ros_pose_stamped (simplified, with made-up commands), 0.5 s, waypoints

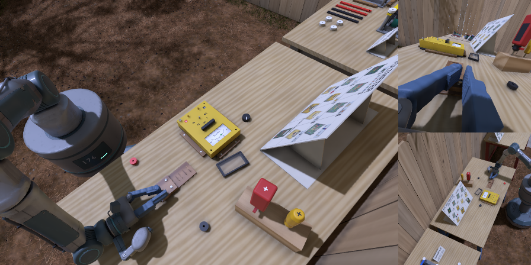R 553 154 43, 3 99 -11, 100 -3 -6, 7. Base. Camera 837 185 697, -49 25 -84, 62 78 -13
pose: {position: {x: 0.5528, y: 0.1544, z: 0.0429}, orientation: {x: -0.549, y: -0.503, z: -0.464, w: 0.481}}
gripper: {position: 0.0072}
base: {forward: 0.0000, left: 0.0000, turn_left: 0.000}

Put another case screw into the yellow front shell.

pose: {position: {x: 0.5499, y: 0.2284, z: 0.0780}, orientation: {x: -0.554, y: -0.502, z: -0.480, w: 0.459}}
gripper: {position: 0.0058}
base: {forward: 0.0000, left: -0.0001, turn_left: 0.000}
